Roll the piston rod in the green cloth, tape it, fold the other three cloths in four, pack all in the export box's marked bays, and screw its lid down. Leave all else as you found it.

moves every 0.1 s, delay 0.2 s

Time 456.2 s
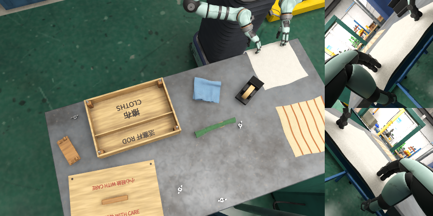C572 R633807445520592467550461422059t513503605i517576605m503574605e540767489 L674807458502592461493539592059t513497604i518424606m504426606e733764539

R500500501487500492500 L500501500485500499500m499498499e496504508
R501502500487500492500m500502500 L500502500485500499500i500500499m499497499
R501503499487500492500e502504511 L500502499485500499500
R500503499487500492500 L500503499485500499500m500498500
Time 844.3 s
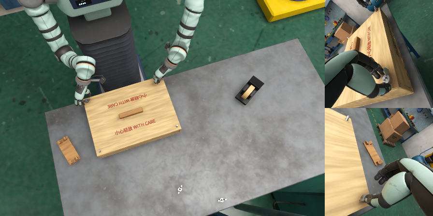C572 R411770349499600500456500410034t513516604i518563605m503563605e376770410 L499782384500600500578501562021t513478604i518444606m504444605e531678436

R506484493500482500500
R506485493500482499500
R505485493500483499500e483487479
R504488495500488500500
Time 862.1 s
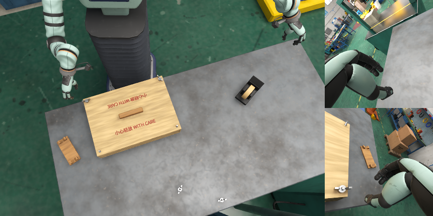C572 R397761358499600500459500409034t513516604i518563605m503563605e371763425 L643731396504600497415505552035t513485604i517437605m503437605e571674462

B501543419
B501543419
B501543419
B501542420
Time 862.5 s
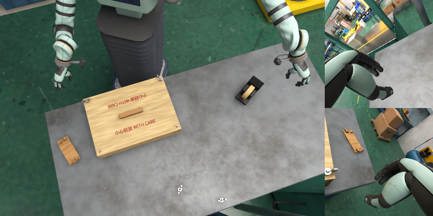C572 R388761370499600501438500422034t513516604i518563605m503563605e379763442 L636731347503600497430505571035t513485604i517437605m503437605e582674429

B501542421
B501541424
B501538427
B500536431
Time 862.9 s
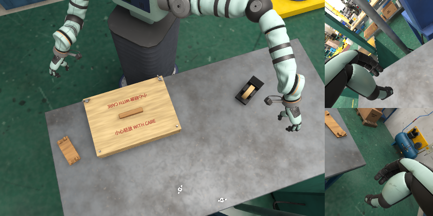C572 R382761384500600501421500439034t513516604i518563605m503563605e391763456 L618731302502600496449505586035t513485604i517437605m503437605e585674394

B500534436
B500531442
B500527448
B500524454
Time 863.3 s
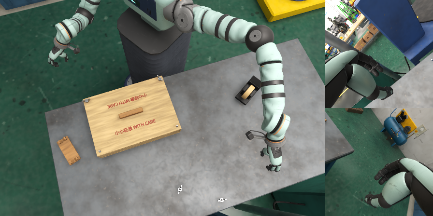C572 R380761398500600501409500458034t513516604i518563605m503563605e402763465 L592731266502600496469505595035t513485604i517437605m503437605e581674366

B500520462
B500516470
B500512478
B499508486
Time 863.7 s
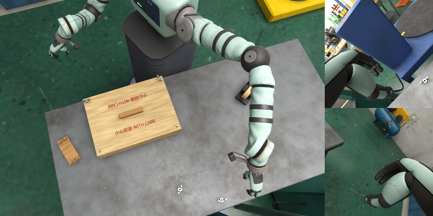C572 R380761404500600501405500467034t513516604i518563605m503563605e410763470 L577731252501600495479505598035t513485604i517437605m503437605e576673350

B499503494
hold
hold
hold
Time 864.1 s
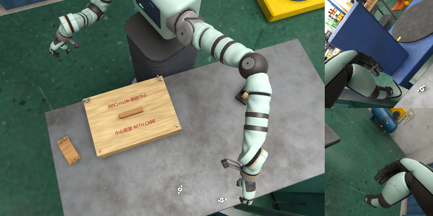C572 R380761406500600501405500470034t513516604i518563605m503563605e413763471 L574731248501600495481505598035t513485604i517437605m503437605e574673346

hold
hold
hold
hold
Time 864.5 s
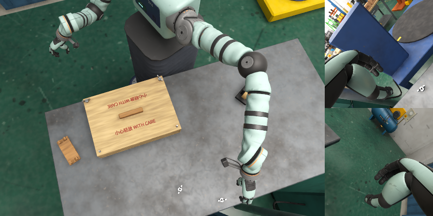C572 R380761406500600501405500470034t513516604i518563605m503563605e412763470 L573731249501600495481505598035t513485604i517437605m503437605e574674346

hold
hold
hold
R500502501e500503499 L500502501
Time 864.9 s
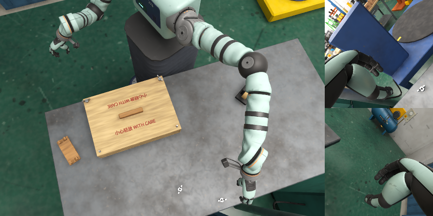C572 R380761406500600501405500470034t513516604i518563605m503563605e412763470 L573731249501600495481505598035t513485604i517437605m503437605e574674346

R500508501e500510498 L500508501e498509498
R500515501e500518497 L500514501e496514498
R500521501e500524497 L499519501e495518498
R500525501e500526498 L499523502500500500500e495520498
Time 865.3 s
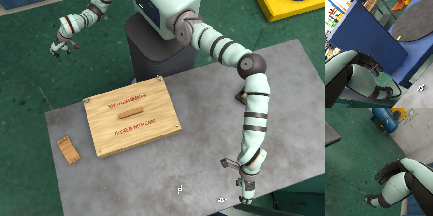C572 R380765406500600501405500470034t513516604i518563605m503563605e412767470 L574735248501600495481505598035t513485604i517437605m503437605e573677346

R499525501e500526499 L500523502e495520498
R500521502500500500500e500525496 L500520501e495519498
R501519502e501525494 L500518502e495519498
R500519501e502525493 L500517502e495519498
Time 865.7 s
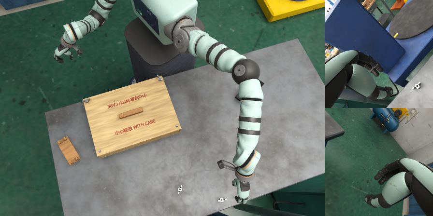C572 R380777406500600501405500470034t513516604i518563605m503563605e412778470 L573746248501600496481505598035t513485604i517437605m503437605e571685345

R500518501e502525493 L501518502e494518498
R500518502e502525493 L500518501500500499500e494518498
R500520502e502525494 L500518501e494519498
R500519501e502525492 L500517502e495519498
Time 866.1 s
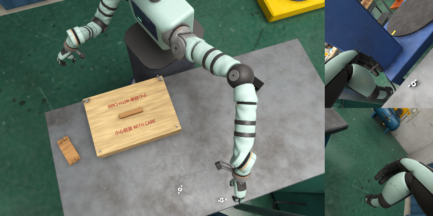C572 R380786406500600501405501470034t513516604i518563605m503563605e413790468 L573755248502600496481505598035t513485604i517437605m503437605e569693345

R500518501e503526491 L500518502e495519498
R501517502e504526490 L501518502e495519498
R501516501e506526488 L501516502e495519499
R501513501e511526481 L501512502500500501500e496518500
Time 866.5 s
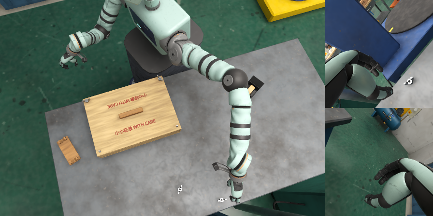C572 R380795406500600501405501470034t513516604i518563605m503563605e415802465 L573764248502600496481505598035t513485604i517437605m503437605e567701344

R500507502e514521479 L501506502e497515501
R500500502e508510487 L502500502e499508501
L501498503
L501498503
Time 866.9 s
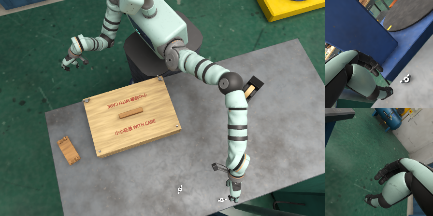C572 R379798406500600501405501470034t513516604i518563605m503563605e420810457 L573768248501600496481504598035t513485604i517437605m503437605e565706345

R501500502 L500499502499500500500
hold
L500501500500500500500
L500505498
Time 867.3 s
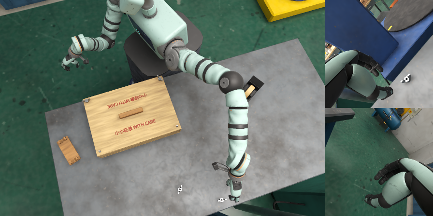C572 R380798406500600501405500470034t513516604i518563605m503563605e420810457 L573768249501600495481505598035t513485604i517437605m503437605e566706345

L499510495501500500500
L499517491
L499523488501501501500
L499525487502501501500
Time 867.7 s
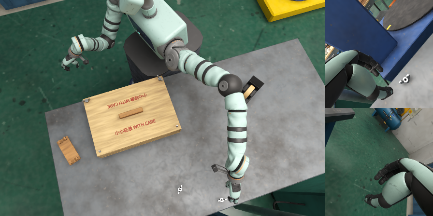C572 R380798406500600501405500470034t513516604i518563605m503563605e420810457 L573775245501600496481504598035t513485604i517437605m503437605e565710342

L499524487502501500500
L499524488
L500524490500500500500
L500526494501500500500
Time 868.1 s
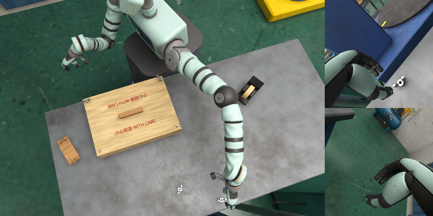C572 R380798406500600501405500470034t513516604i518563605m503563605e420810457 L573785240500600499483501599035t513485604i517437605m503437605e562720334

L500525496
L501518498
L501510500
L500504502
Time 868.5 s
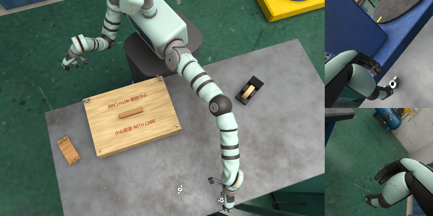C572 R380798406500600501405500470034t513516604i518563605m503563605e420810457 L573796237500600500483500599035t513485604i517437605m503437605e559728329

hold
hold
hold
L500500501
L500503501
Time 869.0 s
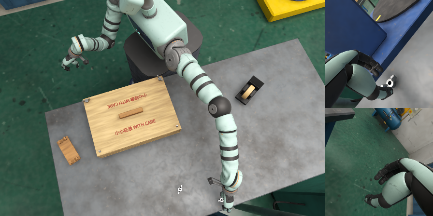C572 R380798406500600501405500470034t513516604i518563605m503563605e420810457 L573797237500600500483500599035t513485604i517437605m503437605e559729329

L501505502
L501507502
L500507502
L500507502
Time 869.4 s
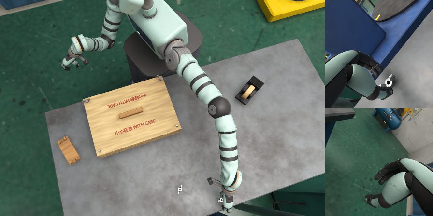C572 R380798406500600501405500470034t513516604i518563605m503563605e420810457 L573799237500600500483500599035t513485604i517437605m503437605e559730328

L500505502
L500502502
L500500502
hold
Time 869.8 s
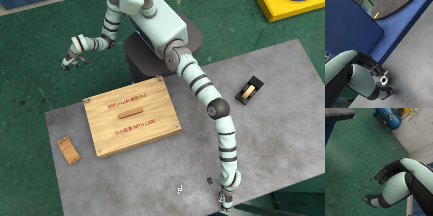C572 R380798406500600501405500470034t513516604i518563605m503563605e420810457 L573803237500600500483500599035t513485604i517437605m503437605e559732328

hold
Lt500498500i500502500m500503500
Lt500495500i500504500m500505500
Li500504500m500505500
Lt500496500i500504500m500505500
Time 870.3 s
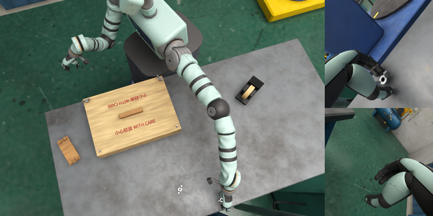C572 R380798406500600501405500470034t513516604i518563605m503563605e420810457 L573803237500600500483500599032t513483604i517438605m503439605e559732328

Lt500496500i500504500m500505500
Lt500496500i500504500m500505500
Lt500496500i500504500m500505500
Lt500496500i500504500m500505500
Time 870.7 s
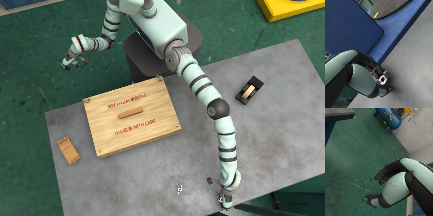C572 R380798406500600501405500470034t513516604i518563605m503563605e420810457 L573803237500600500483500599022t513478604i517443605m504445605e559732328

Lt500496500i500504500m500505500
Lt500496500i500504500m500505500
Lt500495500i500504500m500505500
Lt500497499i500501499m500501499
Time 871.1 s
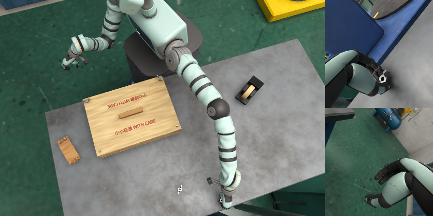C572 R380798406500600501405500470034t513516604i518563605m503563605e420810457 L573803237500600500483500599013t513475605i517447605m503450606e559732328

Lt500491497i500505498m500502498
Lt501485495i500508497m500504498
Lt501484495i500510497m500505498
hold
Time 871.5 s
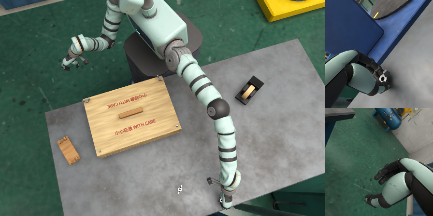C572 R380798406500600501405500470034t513516604i518563605m503563605e420810457 L573803237500600500483500599011t513473604i518448605m503451605e559732328

Lt501485495i499511497m501505498
Li499511496
hold
hold
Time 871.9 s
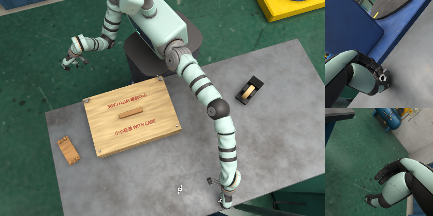C572 R380798406500600501405500470034t513516604i518563605m503563605e420810457 L573803237500600500483500599010t513472604i518448605m504452605e559732328

hold
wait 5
Lt503485495
hold
hold
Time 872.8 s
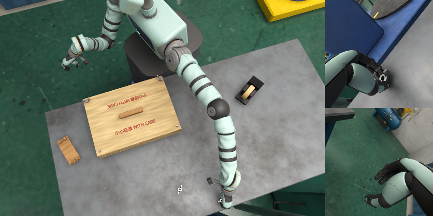C572 R380798406500600501405500470034t513516604i518563605m503563605e420810457 L573803237500600500483500599010t513472604i518448605m504452605e559732328

hold
R493495508499499500500 L500497502
R484492516499497500500 L500495502
R476489524500495500500 L499493502
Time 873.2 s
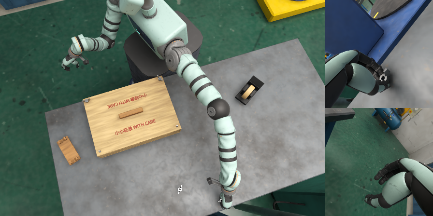C572 R379798407500600501405500469034t513516604i518563605m503563605e419810458 L573803237500600500483500599010t514473604i518448605m504453605e559732328

R469486531500494500500 L499492502
R466484533500493500500e475493515 L500492502
R466483533500493501500e468490524 L501492502
R466484534500493501500e464487533 L500492502
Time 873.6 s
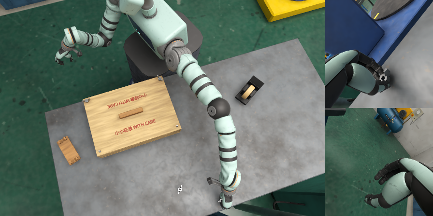C572 R366793419500600501408501461034t513516604i518563605m503563605e411808463 L573801237500600500483500599010t514473604i518448605m504453605e559731328

R466484534500493500500e462482544 L500492503
R466484534500494500500e463477551 L500492503
R467484534499494500500e469475551 L500492502
R467484534499493500500e477475544 L500493502
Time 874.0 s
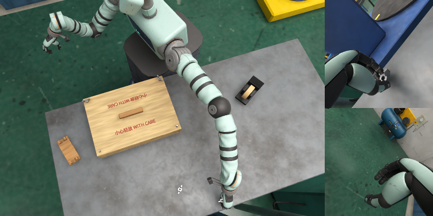C572 R352787431500600501412501452034t513516604i518563605m503563605e395800481 L573799238500600500483500599010t514473604i518448605m504453605e560729329

R466483533500493501500e484479528 L500493502
R466484533500494501500e489484512 L501492501
R466485533499493500500e490486505 L501493501
R466485533500493500500e489484502 L500492502
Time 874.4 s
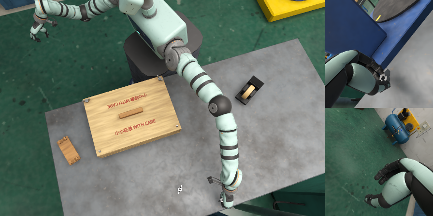C572 R337780445500600501418500443034t513516604i518563605m503563605e387791494 L573796238500600500483500599010t514473604i518448605m504453605e560728330

R467485533500494501500e488482501 L499492503
R466485534500494501500e487479500 L499491503499501500500
R466485534500493501500e485476499 L499489504
R467484533500493501500e485472499 L497487506
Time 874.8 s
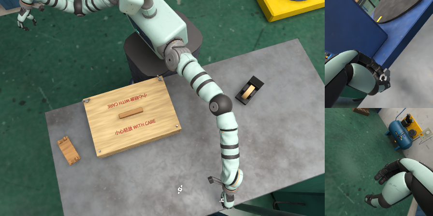C572 R321774459500600499424500435034t513516604i518563605m503563605e381782496 L572794238500600500483500599010t514473604i518448605m504453605e561725331

R468485532501494500500e485468499 L494483508500501500500
R472487528501495500500e488469499 L489475514500502500500
R479491521501496501500e491475499 L485469521500503500500t500485494i499511496
R489495513 L481464525500503500500
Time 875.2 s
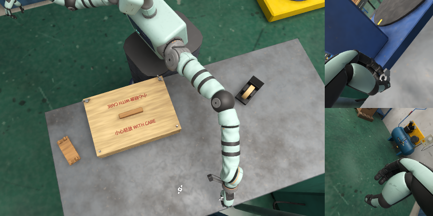C572 R306768473501600499431500427034t513516604i518563605m503563605e375769496 L570788241500600499485501599009t514473604i518448605m504453605e563718335

L479463527501503501500
L475465527501504501500
R501499499500500500500 L471470528501505500500
L467478529501506500500
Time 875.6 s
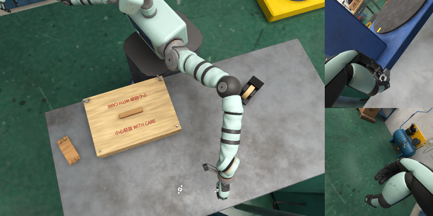C572 R302766477500600500433500426034t513516604i518563605m503563605e374765496 L561773251500600499489501599009t513472604i518448605m504452605e565704346

L467485527501506501500
L479491517500504501500
L493496507
hold
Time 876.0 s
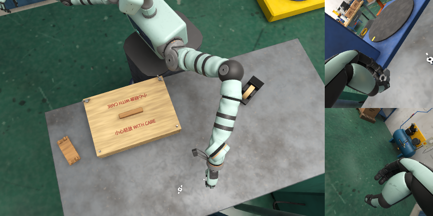C572 R302766477500600500433500426034t513516604i518563605m503563605e374765496 L548765262501600499497501600009t513472604i518448605m504452605e564696354

L501500500
hold
hold
L501499501
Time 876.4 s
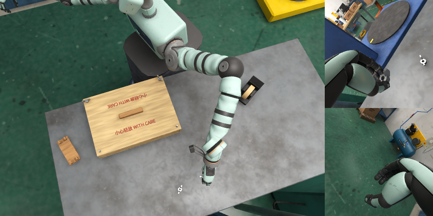C572 R302766477500600500433500426034t513516604i518563605m503563605e374765496 L547764263500600499498501600009t513472604i518448605m504452605e564696354

L501499500
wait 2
Lt502485495i499512496m500504498
hold
L492497507500502500500
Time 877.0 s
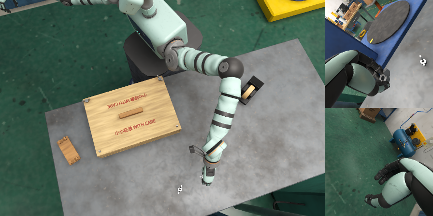C572 R302766477500600500433500426034t513516604i518563605m503563605e374765496 L547765263500600499498501600009t513472604i518448605m504452605e564696354

L476494518500504500500
L464493526500506500500
L459493529500507500500e498491510
L459494529501507500500e506500507
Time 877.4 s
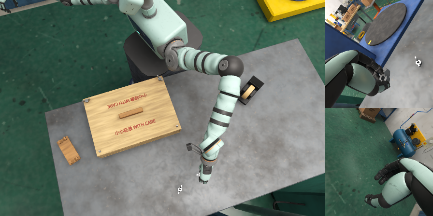C572 R302766477500600500433500426034t513516604i518563605m503563605e374765496 L540764267500600499502501600009t514473604i518448605m504453605e562692357

L460495528501507501500e511507503
L460497527500507501500e513512498
L459497527500507500500e512516493
L459497527501508500500e507515489
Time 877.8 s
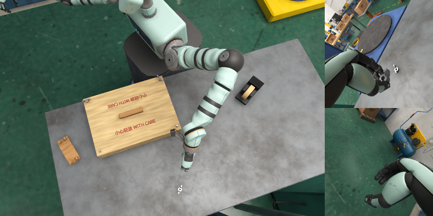C572 R302766477500600500433500426034t513516604i518563605m503563605e374765496 L521762279500600499512501599009t514473604i518448605m504453605e566693360

L459497526501508501500e500509487
L459496526500507501500e495505486
L460497527500507501500
L460497527500507501500
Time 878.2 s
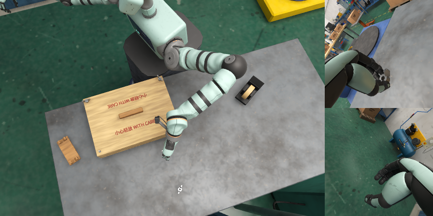C572 R302766477500600500433500426034t513516604i518563605m503563605e374765496 L502761290500600499523501597009t514473604i518448605m504453605e567697355

L459497527501507500500
L459498527501507500500
L459498527501507501500e484538456
L463498525501507501500e479570443
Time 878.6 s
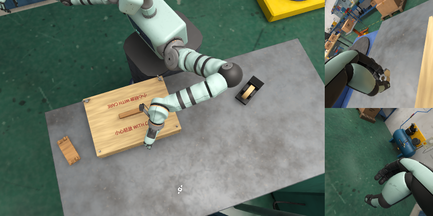C572 R302766477500600500433500426034t513516604i518563605m503563605e374765496 L484760302501600499533500594009t514473604i518448605m504453605e561702344

L468498521500506501500e468580445
L470498520500505501500e458564459
L464497524500507500500
L460497527499507500500
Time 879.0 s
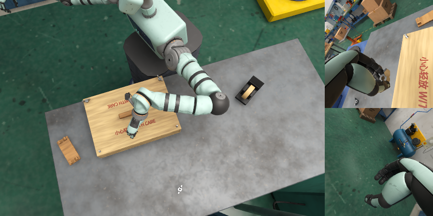C572 R302766477500600500433500426034t513516604i518563605m503563605e374765496 L468760312500600500542500591009t514473604i518448605m504453605e549730323

L459496528499507500500
L460496528500507500500
L460497527500507500500
L462497526500507501500e450508499
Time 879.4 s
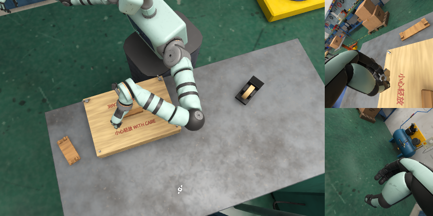C572 R302766477500600500433500426034t513516604i518563605m503563605e374765496 L450759324500600500551500586009t514473604i518448605m504453605e526737316

L471497520500506501500
L482498512
L493498506501502501500
hold
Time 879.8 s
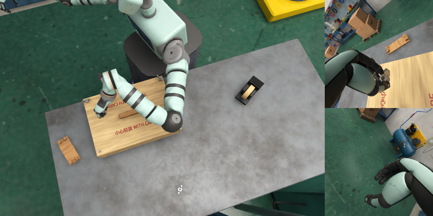C572 R302766477500600500433500426034t513516604i518563605m503563605e374765496 L433758334500600499558500581009t514473604i518448605m504453605e509738316

L502499500
hold
hold
Lt501485495m500503499
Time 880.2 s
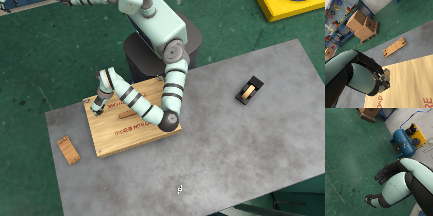C572 R302766477500600500433500426034t513516604i518563605m503563605e374765496 L433758334500600500560500580009t514473604i518448605m504453605e508738316

hold
R503497499 L502498499
hold
L502499500
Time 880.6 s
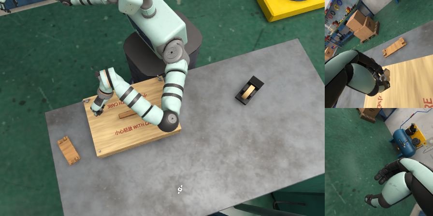C572 R302766477500600500433500426034t513516604i518563605m503563605e374765496 L433758334500600500560500580010t513473604i518448605m504452605e508738316

hold
hold
Re501498507
R502497500e503493523
Re506488533
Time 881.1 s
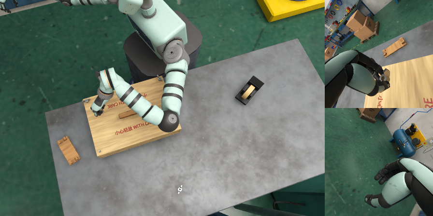C572 R302766476500600500433500426034t513516604i518563605m503563605e374765497 L433758334500600500559500580010t513473604i518448605m504452605e509738316

Re507483535
Re507478533
Re507475528
Re507473523
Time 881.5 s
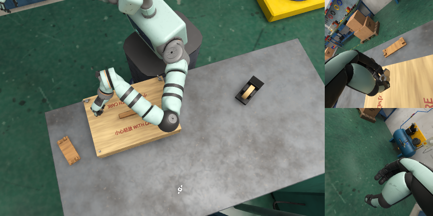C572 R302766477500600500433500426034t513516604i518563605m503563605e376758512 L433758334500600500559500580010t513473604i518448605m504452605e509738316

Re507472519
R502498500e506470515
Re506470511
Re504475506
